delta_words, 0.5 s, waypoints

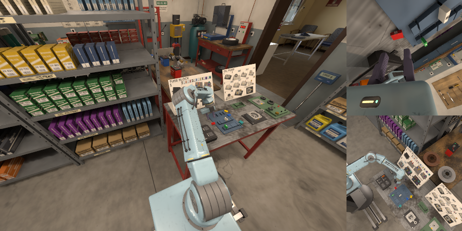R 312 625 645, 39 85 -36, 92 -37 13, 35. Base. Camera 1581, 0 69 72, 100 0 0

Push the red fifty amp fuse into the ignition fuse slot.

R right 24 down 49 near 11 tipnear 3 cw 3 tipleft 5 B500500500
